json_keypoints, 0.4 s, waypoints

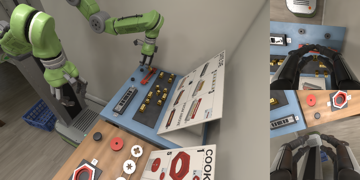R 425 -210 192, 4 3 -100, -24 -97 -4, 30, tips 18 -23 147, 18 22 146, -18 22 146, -18 -23 147. L 537 226 103, -8 0 -100, -5 100 1, 0, tips 18 7 146, 18 -6 146, -18 -12 147, -18 15 147. Base. Camera 767 -396 566, -30 62 -72, 89 45 2
{"right": {"points": [420.3, -213.7, 311.8, 431.4, -186.1, 192.9, 419.6, -234.2, 191.0], "thumb": [18.4, -23.2, 147.1], "index": [18.4, 22.4, 146.5], "middle": [-18.4, 22.4, 146.5], "ring": [-18.4, -22.8, 146.7]}, "left": {"points": [546.9, 225.8, 223.0, 536.6, 236.3, 103.5, 537.5, 216.3, 103.4], "thumb": [18.4, 6.8, 145.9], "index": [18.4, -6.5, 145.8], "middle": [-18.4, -11.6, 146.9], "ring": [-18.4, 14.5, 147.0]}, "base": [0.0, 0.0, 0.000]}

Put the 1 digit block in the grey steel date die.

{"right": {"points": [419.9, -214.1, 311.8, 431.2, -186.4, 193.0, 419.3, -234.8, 191.0], "index": [18.4, 23.0, 146.8], "middle": [-18.4, 23.0, 146.8], "ring": [-18.4, -23.1, 147.0]}, "left": {"points": [536.6, 181.4, 221.1, 529.5, 189.1, 101.2, 541.7, 173.2, 101.1], "thumb": [18.4, 5.2, 145.4], "index": [18.4, -3.4, 144.5], "middle": [-18.4, -5.3, 145.1], "ring": [-18.4, 7.9, 144.8]}, "base": [0.0, 0.1, 0.000]}
